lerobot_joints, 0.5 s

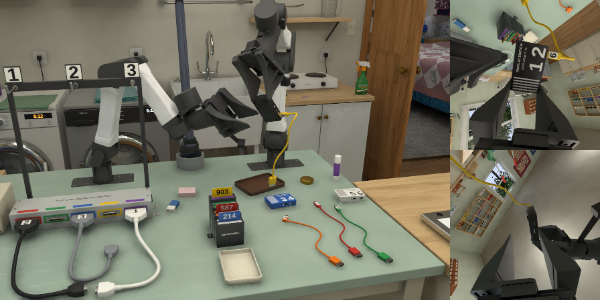R joints 64 13 130 -78 116 18, 339 125 264, 76 53 38, -65 60 46, 50. L joints 27 -5 70 68 84 -32, 371 145 331, 59 -43 -68, 77 56 32, 50. Camera 1367 -162 586, -91 19 -36, 21 98 0
{"right_j1.pos": 63.9, "right_j2.pos": 13.3, "right_j3.pos": 129.7, "right_j4.pos": -78.2, "right_j5.pos": 116.5, "right_j6.pos": 17.7, "right_grip.pos": 67, "left_j1.pos": 27.2, "left_j2.pos": -4.8, "left_j3.pos": 69.6, "left_j4.pos": 68.5, "left_j5.pos": 83.7, "left_j6.pos": -31.8, "left_grip.pos": 66}

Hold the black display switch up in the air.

{"right_j1.pos": 63.0, "right_j2.pos": 15.0, "right_j3.pos": 126.2, "right_j4.pos": -77.0, "right_j5.pos": 115.8, "right_j6.pos": 17.6, "right_grip.pos": 67, "left_j1.pos": 23.3, "left_j2.pos": -1.6, "left_j3.pos": 66.9, "left_j4.pos": 67.9, "left_j5.pos": 78.8, "left_j6.pos": -25.6, "left_grip.pos": 53}
